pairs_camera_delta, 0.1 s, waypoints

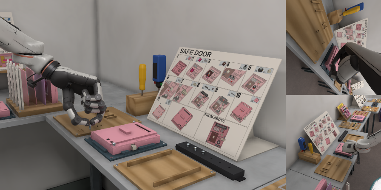R -156 92 920, 33 90 -29, 83 -13 54, 0, tips 25 55 154, 26 77 157, 9 62 97, -14 58 86, -31 57 78. Base. Camera 362, 1 -97 -25

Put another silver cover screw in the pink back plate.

position x=+5 y=+2 z=-1 rotation rx=+1.5 ry=-0.3 rz=+1.0 thumb thumb_x=+0 thumb_y=+2 thumb_z=-1 index index_x=+1 index_y=-2 index_z=-1 middle middle_x=+0 middle_y=+0 middle_z=+0 ring ring_x=+0 ring_y=+0 ring_z=+0 little little_x=+0 little_y=+0 little_z=+0 | base forward=+0 left=+1 turn_left=+0.0
